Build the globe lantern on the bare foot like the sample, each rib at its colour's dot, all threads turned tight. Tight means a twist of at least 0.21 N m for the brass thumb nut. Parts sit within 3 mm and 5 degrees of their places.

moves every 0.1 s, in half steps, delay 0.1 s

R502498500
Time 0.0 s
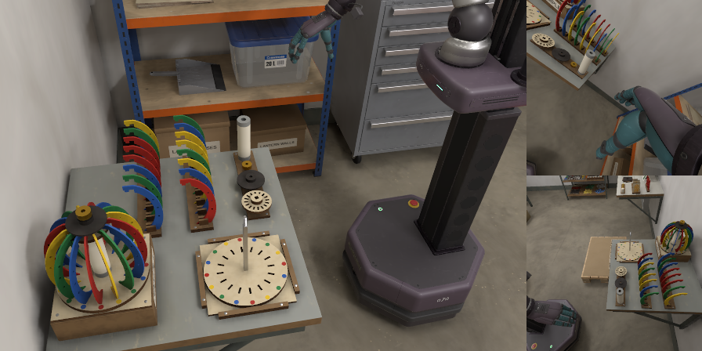C541 R542686590500600500402500478096t515488623i521606624m504606625r487607622l472604602e630574615

hold
Ri501500500r500489501l500498501
Ri502500500m501500500r500458494l502476507
Ri502500500m502500500r502437467l506446496
Rm502500500r503451448l507440468
Rl505463455
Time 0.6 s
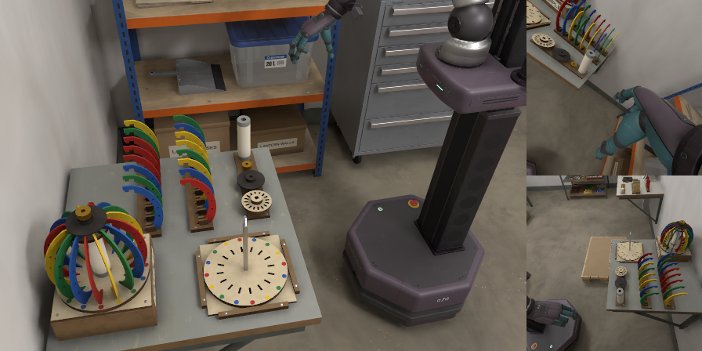C541 R542686590500600500402500478096t515488623i523605624m505606625r489549601l476561605e631574616

Rl501490466
Rl500500486
Rr500500498l500502495
R502496500r500501496l500501497
R502486500e498486500
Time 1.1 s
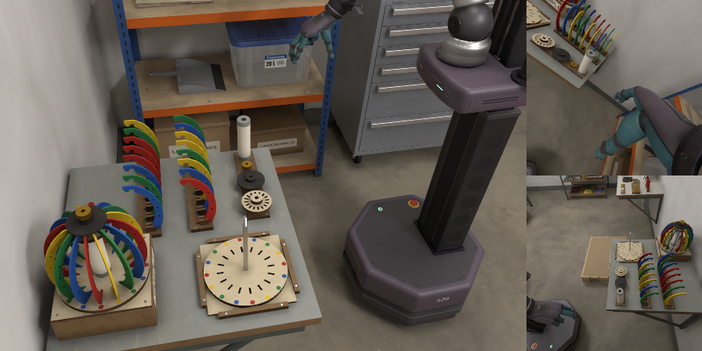C541 R542686590500600500402500478096t515488623i523606624m506606625r490540570l479539561e631574616

R502472500r500500498e498472500
R500456500r500500499e498456500
R502444498e504450501
R502434498e510446502
R502438500e508446501
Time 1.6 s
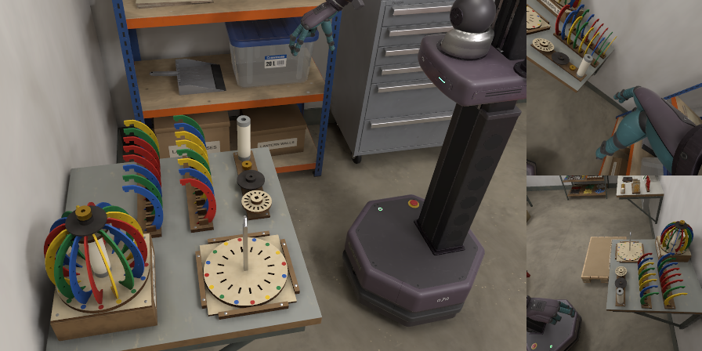C541 R542678590500600500402500478096t515488623i523606624m506606625r490540566l478539560e631567616

R502444500e504448501
R502448500e500450502
R502448500e500448502
R502448500e498448500
R502448500e498448500
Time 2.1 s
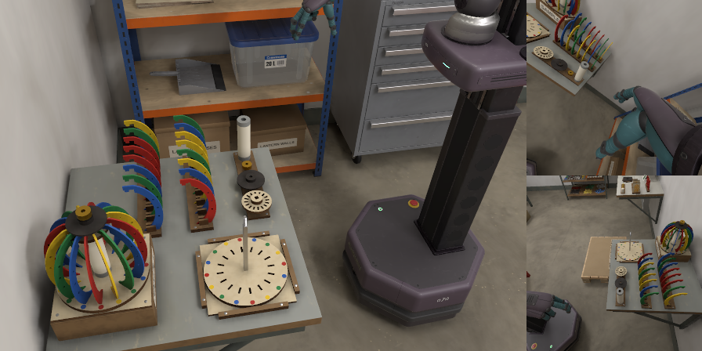C541 R542666590500600500402500478096t515488623i523606624m506606625r490540566l478539560e632556616

R502446500e500448500
R502446500e500448500
R502446500e500448500
R502448498e498448500
R502452498e494448499
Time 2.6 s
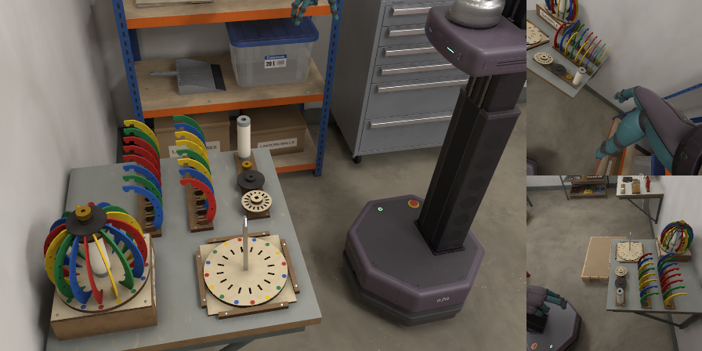C541 R542654590500600500402500478096t515488623i523606624m506606625r490540566l478539560e632545616

R502462498e486448496
R502474500e488464496
hold
hold
R502498500
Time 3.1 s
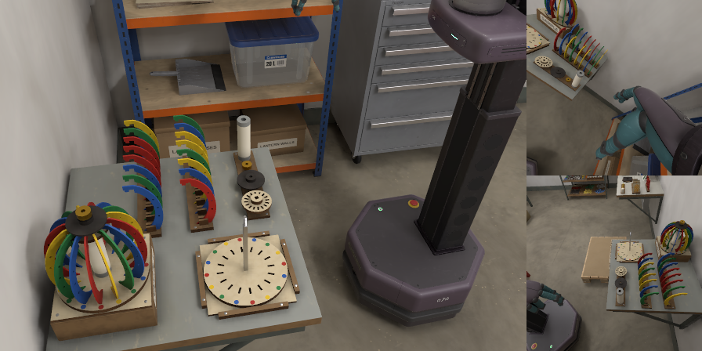C541 R542648590500600500402500478096t515488623i523606624m506606625r490540566l478539560e630535615

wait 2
B502502500
B507506500
B515513499
B524520498
B532526498
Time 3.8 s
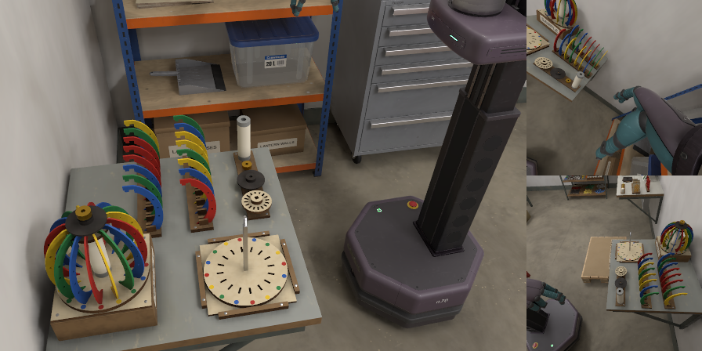C541 R541648588500600500402500478096t515488623i523606624m506606625r490540566l478539560e628535613

B538531498
B543536498
B547540497
B551543497
B553544497
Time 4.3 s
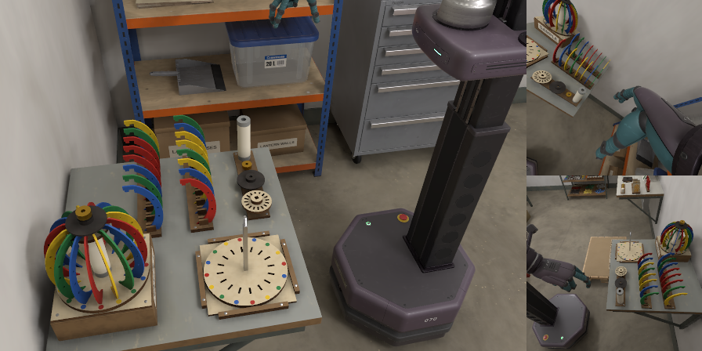C541 R524648567500600500402500479096t515488623i523606624m506606625r490540566l478539560e612535592

B554545497
B553544497
B551543497
B548540498
B543537498
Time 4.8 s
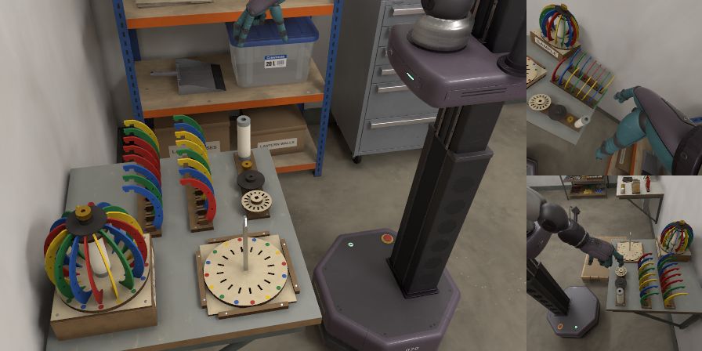C541 R502648540500600500402500480096t515488623i523606624m506606625r490540566l478539560e591535564

B538532498
B532527498
B525520498
B517514499
B508507499
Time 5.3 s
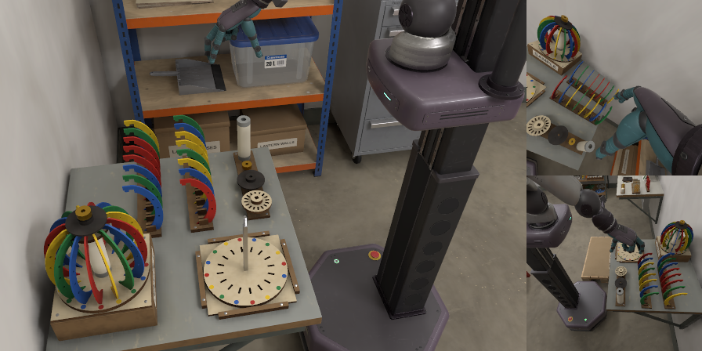C541 R486648520500600500402500481096t515488623i523606624m506606625r490540566l478539560e576535544

hold
hold
hold
hold
hold
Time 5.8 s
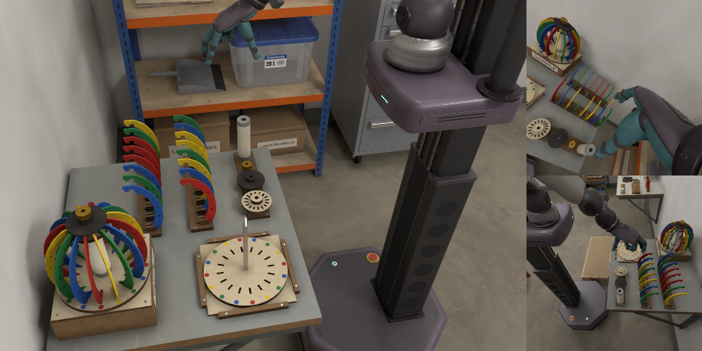C541 R485648520500600500402500481096t515488623i523606624m506606625r490540566l478539560e574535542

hold
hold
R504504503t500501500i500499500m500499500
R506530513500498500500t500512501i500485501m500488500
R510564526500496500500
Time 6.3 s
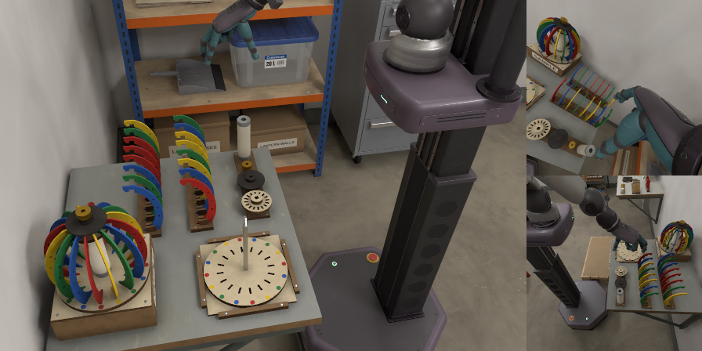C541 R485648519500600500402500481096t515488623i523605624m506606625r490540566l478539560e574535542

R514600541500492500500t500513501i501487500m500488500
R516624551500488500500t500511500i501496500m500489500
R519638558500486500500t500505500i500495500m500495500
R521644560500484500500t500504500m500495500
R523646560502484500500t500506500i500496500r500500499l501500499
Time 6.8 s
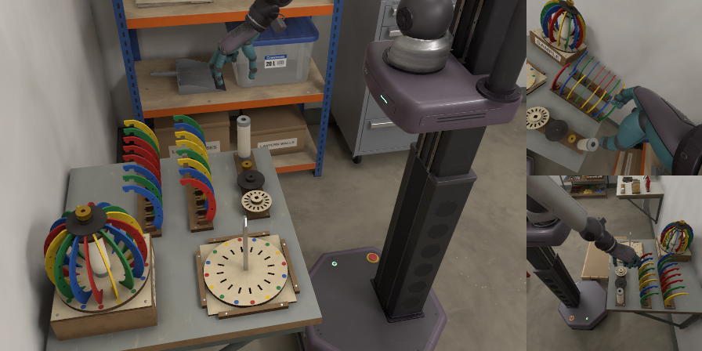C541 R487669528500600500403500475066t515506624i524588625m506588625r490540566l478539560e562545552

R521644558502484500500t500502500i500499500r500500499
R519634545502488500500t500505500i500497500m500497500
R514618530500492500500t500498500i500501500m500499500r500500501
R508590513t500498500
R503562505m500501500
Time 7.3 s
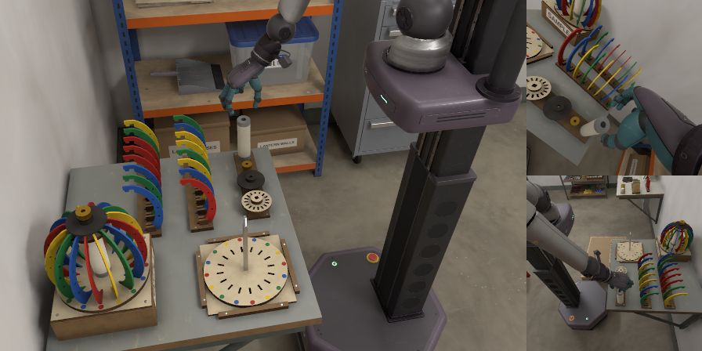C541 R491699539500600500406500465058t515511625i524584625m506584625r490540566l479539559e552569568

R502538500
R502522500502500502500
hold
hold
hold
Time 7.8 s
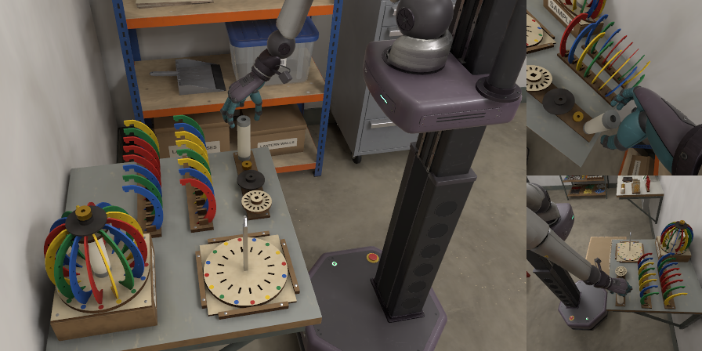C541 R491709540500600500407500464062t515508624i524585625m506585625r490540566l479539559e547576569

R502498498
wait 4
R504498499
hold
hold
R502498498
hold
hold
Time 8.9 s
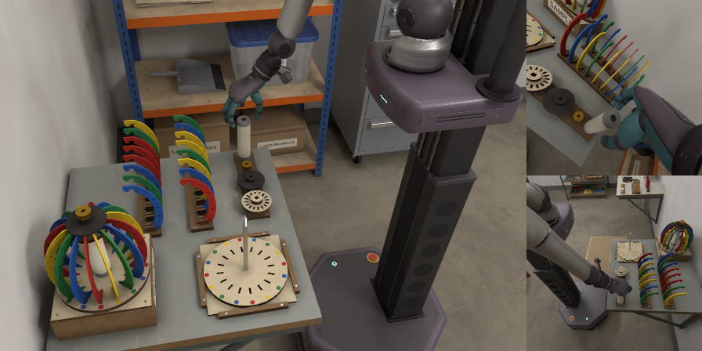C541 R492708539500600500407500464062t515508624i524585625m506585625r490540566l479539559e547576569

R500502498t500512500i500488500m500488500
R500506498
R500506498t500511500i500488500m500488500
Rt500510500
Rt500503500i500495500m500495500
R502500498t500504500i500495500m500496500
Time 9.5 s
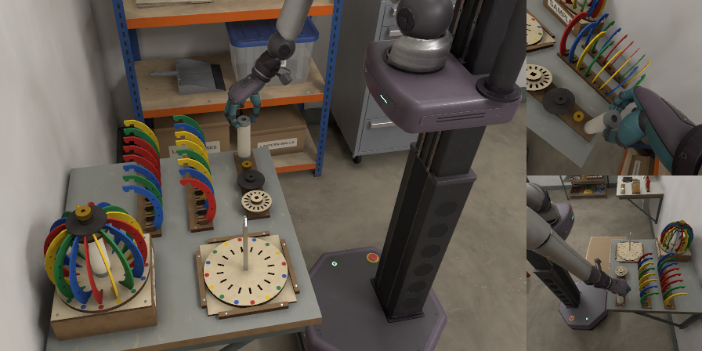C541 R491709539500600500407500464034t515522625i524571626m506571626r490540566l479539559e546577569

Rt500505499i500497500m500497499r500500499
Rt501516496i499494498m500493497r500500497l500500498
Rt502524493i498490497m500490496
Rt502520494i499491497m500491496r500500497l501500497
Ri499489498m500490497r500500497
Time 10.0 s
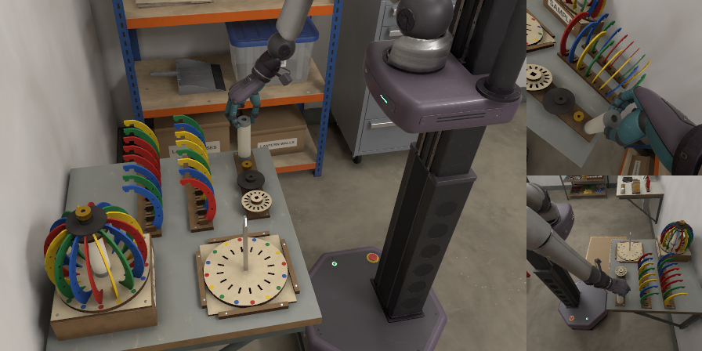C541 R491710539500600500407500464029t515525624i524569625m506569625r490540564l479539558e546577569

Rt502518495r500500497l501500498
Ri498490498r500500497l500500498
hold
Rt502517496m500491498r500500497l500500498
R502498498t501515497i499492498m500492498l500501498
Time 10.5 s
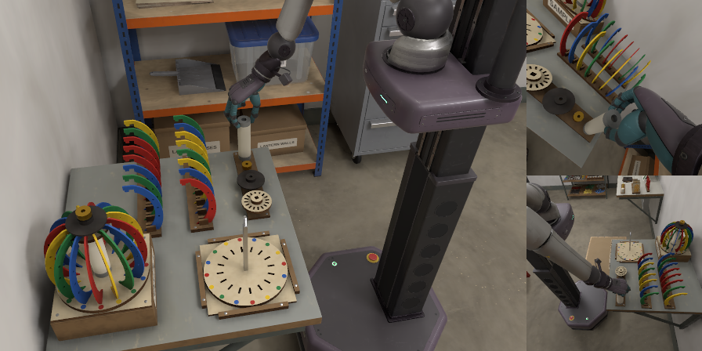C541 R491710539500600500407500464029t515525624i524569626m506569625r491540560l479539554e546577569

R502490498r499501498
R502482498t501514497i499493498m500494498l500501499
R502466500t501513497i499494498r500501499l500501499
R503452496t501512497m500495498r500501499
R503436480500498500500t501511497l500501499
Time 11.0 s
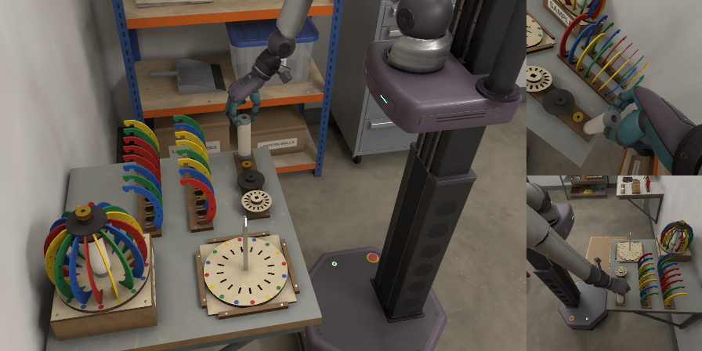C541 R491707539500600500407500464029t515524625i524569625m506568626r490541557l479541552e547575569

R503424454t501512497r500501499
R505424412500496498500t501515497i499493499m500493498r500501499
R507430374500496500500t501518495i499492498m500492497r500502499
R509436350500494500500t501519495i499491498
R510436344500492500500t501517496
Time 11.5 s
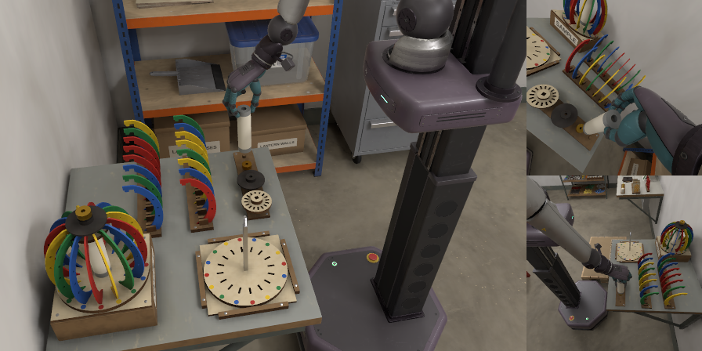C541 R492693527500600500407500462029t515524624i524569625m506568625r490542556l478542551e546560557

R510436344500492500500
R512436344498492500500
R512436344498492500500t502516496i499492498
R510436344498490500500t502515496
R510436342500490502500m500493498
